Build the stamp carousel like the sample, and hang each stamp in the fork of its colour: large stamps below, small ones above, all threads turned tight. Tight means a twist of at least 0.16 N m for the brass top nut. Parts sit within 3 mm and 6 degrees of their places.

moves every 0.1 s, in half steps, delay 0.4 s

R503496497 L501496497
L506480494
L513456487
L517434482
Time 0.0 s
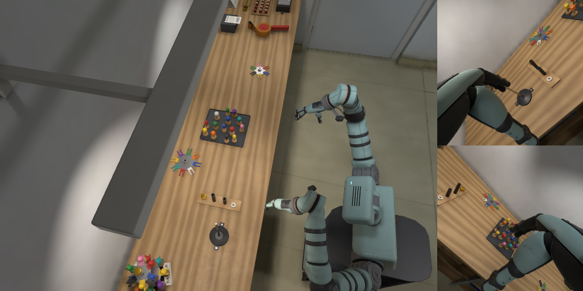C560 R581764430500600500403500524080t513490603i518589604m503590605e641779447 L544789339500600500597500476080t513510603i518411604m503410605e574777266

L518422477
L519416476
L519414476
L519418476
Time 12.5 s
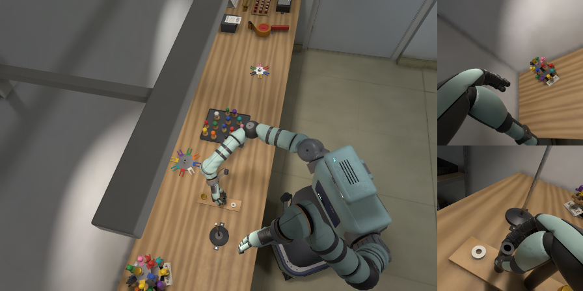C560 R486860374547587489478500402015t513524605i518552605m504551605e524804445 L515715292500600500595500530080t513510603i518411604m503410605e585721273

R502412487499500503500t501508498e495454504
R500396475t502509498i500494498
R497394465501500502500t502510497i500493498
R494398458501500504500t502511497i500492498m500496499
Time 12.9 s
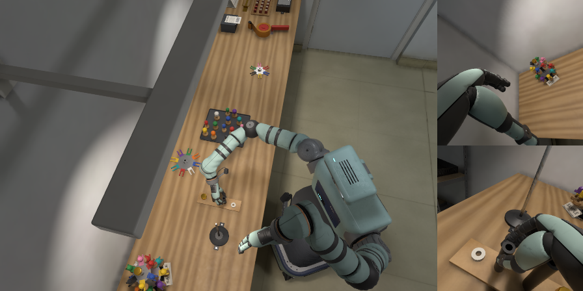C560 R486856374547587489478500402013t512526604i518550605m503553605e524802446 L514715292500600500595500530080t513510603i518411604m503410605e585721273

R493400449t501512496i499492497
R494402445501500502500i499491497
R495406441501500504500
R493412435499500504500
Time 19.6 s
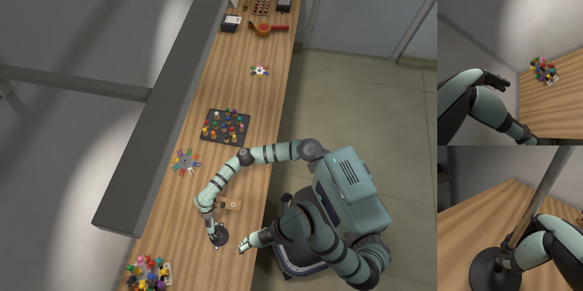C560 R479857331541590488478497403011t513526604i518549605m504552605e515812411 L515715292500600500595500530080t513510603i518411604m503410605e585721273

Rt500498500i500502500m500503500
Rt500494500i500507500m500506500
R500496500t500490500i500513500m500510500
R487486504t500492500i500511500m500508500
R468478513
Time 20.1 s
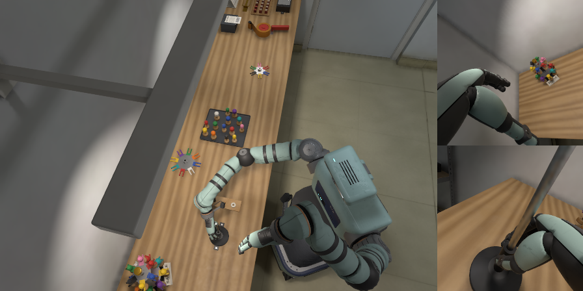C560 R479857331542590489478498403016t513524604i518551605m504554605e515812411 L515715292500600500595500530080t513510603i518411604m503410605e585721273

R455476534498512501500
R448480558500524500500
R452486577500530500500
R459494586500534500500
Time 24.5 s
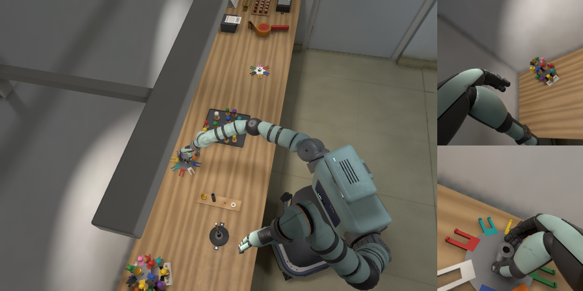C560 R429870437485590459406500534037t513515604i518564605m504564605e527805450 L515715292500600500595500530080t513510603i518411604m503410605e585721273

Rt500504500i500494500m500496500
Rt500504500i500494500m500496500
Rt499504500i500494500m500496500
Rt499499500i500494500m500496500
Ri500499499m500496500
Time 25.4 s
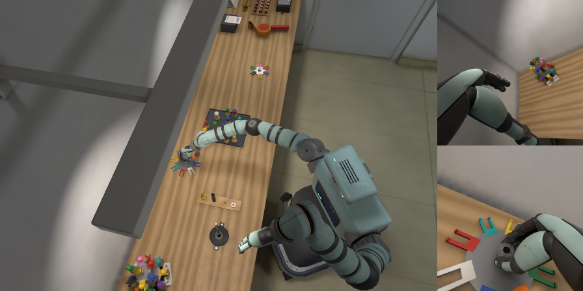C560 R429869437485590459406500535019t513522605i518552606m504554605e527805450 L515715292500600500595500530080t513510603i518411604m503410605e585721273

Rt501516496i499490497m500497498
R504492499t501511497i500493498
R505470496500498500500
R507446489500494500500 L504498499
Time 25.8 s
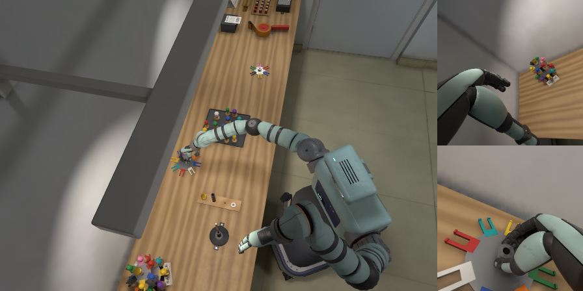C560 R429870437485590459406500535018t513522604i518551605m503553605e527805450 L515715292500600500595500530080t513510603i518411604m503410605e585721273

R516426471500486500500t501512497i499492498
R524414452500478500500t501513496i499491497m500496498
R531414441500472500500t501514496m500495498
R531418435501470502500
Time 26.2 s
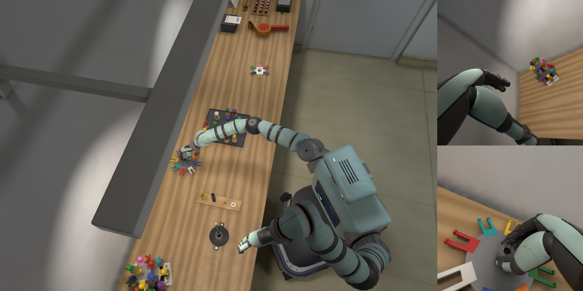C560 R429866437486590459406500533016t513523604i518551605m503553605e528804451 L514715292500600500595500530080t513510603i518411604m503410605e585721273

R531424430500468500500t502514496i499491496
R533426428500466500500
R534428427500464500500e495478497
R534430425500464500500e493476492
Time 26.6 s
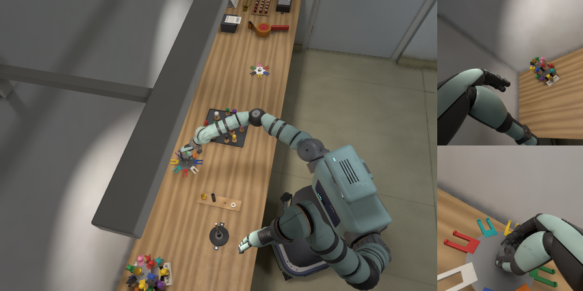C560 R435848425493590458401499514015t512523604i518550605m503553605e531793458 L515715292500600500595500530080t513510603i518411604m503410605e585721273

R534434425500464500500
R534434425500462500500
R536440425500462500500
R535442423498464501500
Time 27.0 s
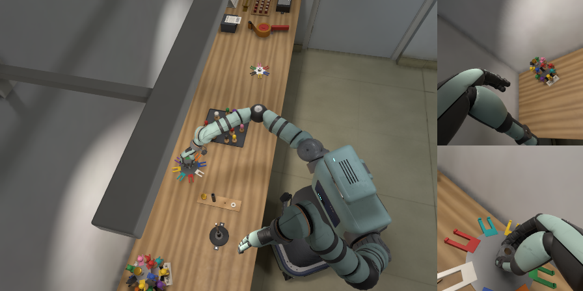C560 R441835411503591458400500492015t512523604i517550605m503553605e532788458 L514715292500600500595500530080t513510603i518411604m503410605e585721273

R535446423500464500500
R535448423500464500500
R536450418500464500500
R539452417500464500500
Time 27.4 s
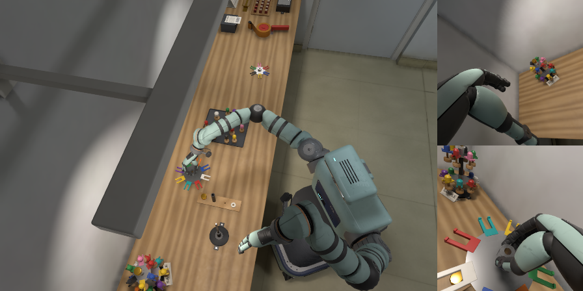C560 R448822395514591461406499465015t512523604i517550605m503553605e530785456 L514715292500600500595500530080t513510603i518411604m503410605e585721273

R541456414500464500500
R540460413500464500500
R541466410500466500500
R543470407500468500500e471490438
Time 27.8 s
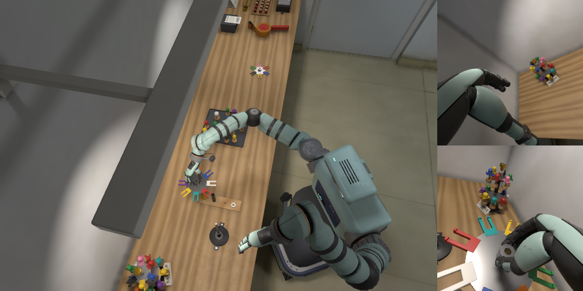C560 R456812378524591466419499441015t512523604i517550605m503553605e525783449 L514715292500600500595500530080t513510603i518411604m503410605e585721273

R543476407500468500500e474492435
R544484407500468500500e474498429
R543494409500472500500
R539500417501476502500
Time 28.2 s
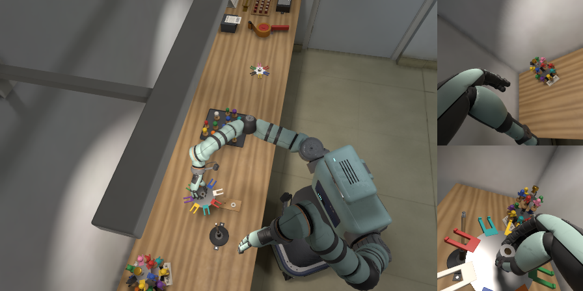C560 R465805359532591474438500422015t512523604i517550605m503553605e518782439 L514715292500600500595500530080t513510603i518411604m503410605e585721273

R533504434500482500500
R526506451500486500500
R514504474
R506498494
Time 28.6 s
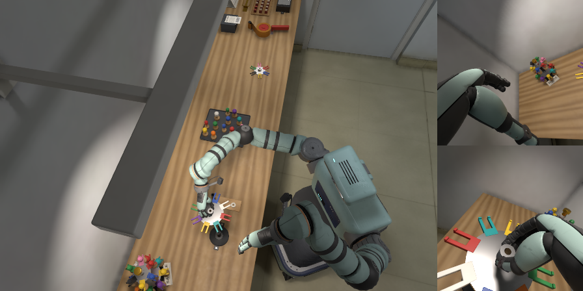C560 R475804337537591484459500409015t512523604i517550605m503553605e512781421 L514715292500600500595500530080t513510603i518411604m503410605e585721273

R503496503498500501500
hold
R503496501
hold
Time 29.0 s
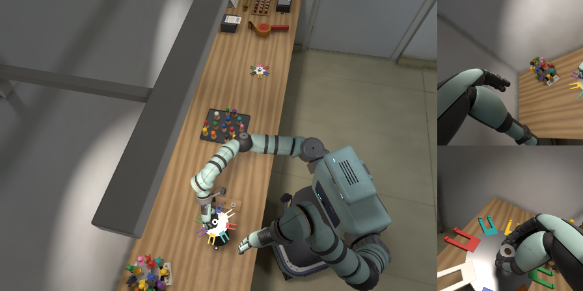C560 R478805330538591487465501406015t512523604i517550605m503553605e511782415 L514715292500600500595500530080t513510603i518411604m503410605e585721273

R504500499501500502500
R506504500502500506500
R506506500502500506500
R506506500500500506500
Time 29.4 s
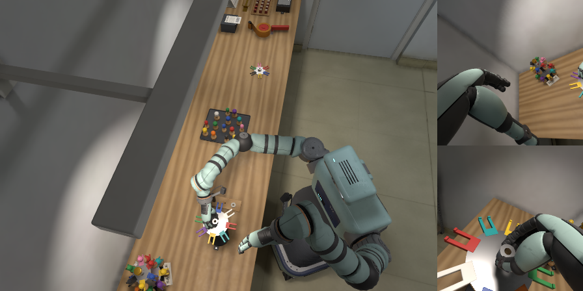C560 R478805331538591486465500406015t512523604i517550605m503553605e511783416 L514715292500600500595500530080t513510603i518411604m503410605e585721273

R504506501
R503506501
R502508499
R504508499
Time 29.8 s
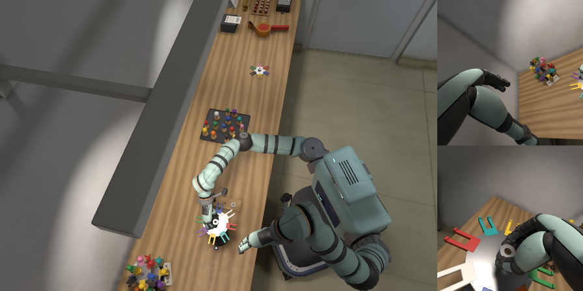C560 R479807331534593487465499406015t512523604i517550605m503553605e511784417 L515715292500600500595500530080t513510603i518411604m503410605e585721273

R504506499
R503506501
R503506501
R503506501
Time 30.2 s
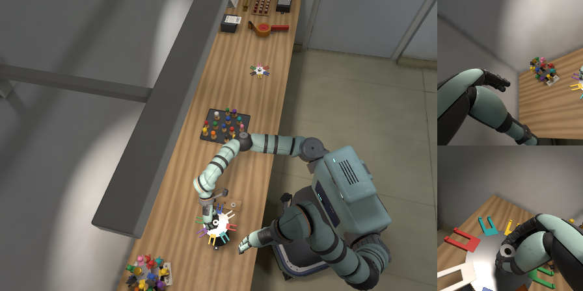C560 R478810331534593486465499406015t512523604i517550605m503553605e511785417 L514715292500600500595500530080t513510603i518411604m503410605e585721273

R504508499
R504508499
R503506501
R503500501
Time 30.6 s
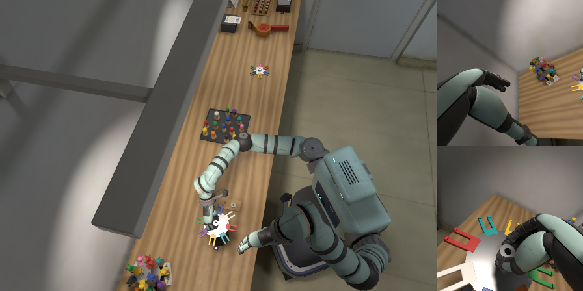C560 R479812331534593486466499406015t512523604i517550605m503553605e511786418 L514715292500600500595500530080t513510603i518411604m503410605e585721273

hold
hold
R504524499t501513496i500490497
R504554499
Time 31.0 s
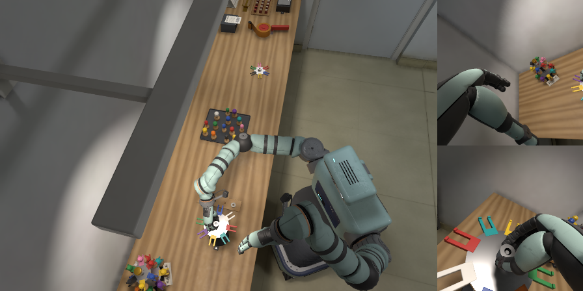C560 R478814331534593486465499406015t512523604i517550605m503553605e511788418 L514715292500600500595500530080t513510603i518411604m503410605e585721273

R503568501
R503572501
R504572499e503534497
R504568499e504532494
R503558501
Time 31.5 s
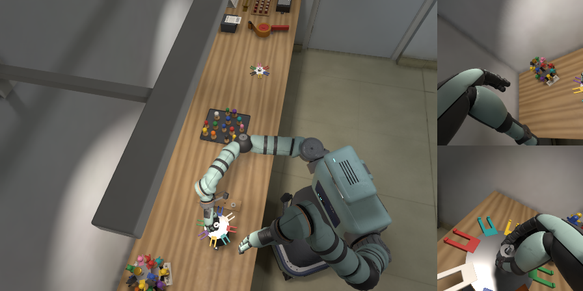C560 R479820330534593487466499406015t511523604i518550605m503553605e512791418 L515715292500600500595500530080t513510603i518411604m503410605e585721273

R503546501
R504536499
R503526501
R503520501
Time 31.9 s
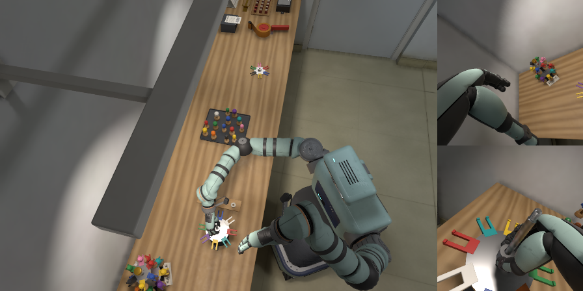C560 R479837330534593486466499406015t511523604i518550605m503553605e512799418 L514715292500600500595500530080t513510603i518411604m503410605e585721273

R504514499
R504504499
Rt503514497
hold
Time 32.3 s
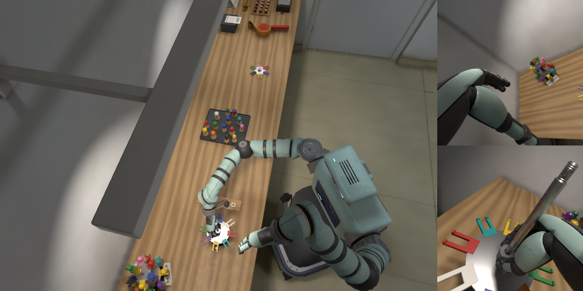C560 R479847331534593486465499406015t511523604i518550605m503553605e514805418 L514715292500600500595500530080t513510603i518411604m503410605e585721273

hold
R502498499502502499500t501507498i500495498m500498499
Rt499500500i500499500m500501500
Rt499499500i500501500
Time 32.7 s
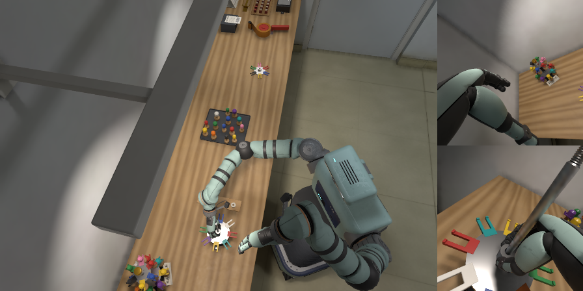C560 R479849331534593486465499406015t511523604i518549605m503553605e514806418 L515715292500600500595500530080t513510603i518411604m503410605e585721273

Rt499499500i500502500m500502500
Rt500498500i500502500m500502500
Rt500497499i500503500m500503500
Rt501492500i500512500m500509500
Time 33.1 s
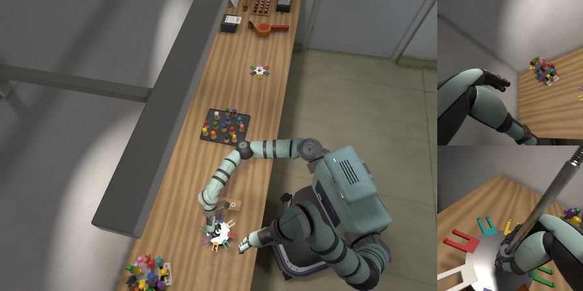C560 R479849330534593487465500406016t512522604i518550605m503553605e514806417 L515715292500600500595500530080t513510603i518411604m503410605e585721273

R501494502t501494500
R489482506
R475470515t501499500
R467462532501498502500i499501500
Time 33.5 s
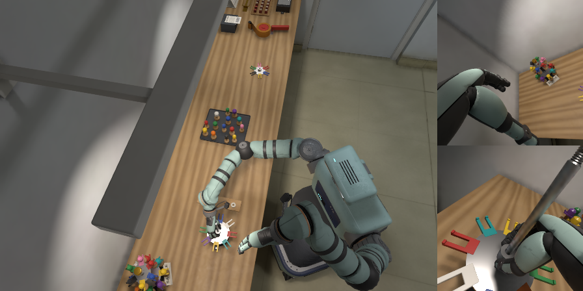C560 R479849330534593487465500406023t511519604i518553605m503556605e514806417 L514715292500600500595500530080t513510603i518411604m503410605e585721273

R463460553
R471470577501500504500
R487486597
R498498606503500503500
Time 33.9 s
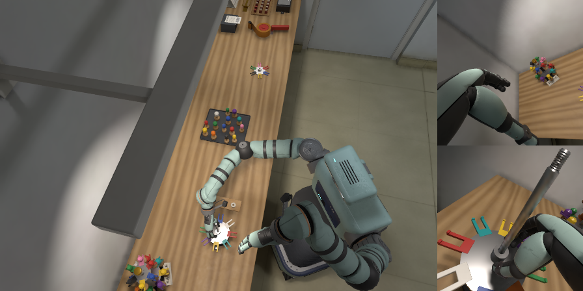C560 R476846332534593487465500406036t512514604i518563605m503564605e513804417 L515715292500600500595500530080t513510603i518411604m503410605e585721273

R504504604503500503500
R507508601503500503500
R509510594503500503500e527494561
R507508576e524492545
